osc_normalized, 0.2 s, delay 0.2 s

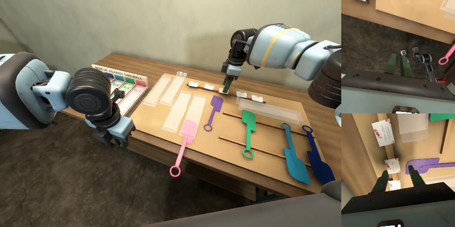R 681 -351 66, -1 1 -100, -90 43 1, 55. L 431 116 78, -1 0 -100, -48 -88 1, 14. Base. Head -8 49. Camera 217 -11 444, 65 -9 -75, -14 -99 0

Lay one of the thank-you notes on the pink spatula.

[0.004, 0.001, -0.002, 0.000, 0.000, 0.000, 0.00, 0.000, 0.000, 0.000, 0.000, 0.000, 0.000, 0.74, 0.000, 0.000, 0.000, 0.000, 0.000]
